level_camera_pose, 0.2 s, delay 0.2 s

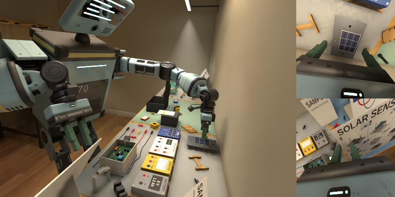R -171 262 411, 44 83 -34, -56 -5 -83, 27. L 316 422 815, -1 100 -1, 27 1 96, 110. Base. Camera 505, 1 29 96, 100 -5 0
R457566353544583466444495417027 L579606454499600499527501596110 B500500500

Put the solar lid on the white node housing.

L580608454500600500528500596110
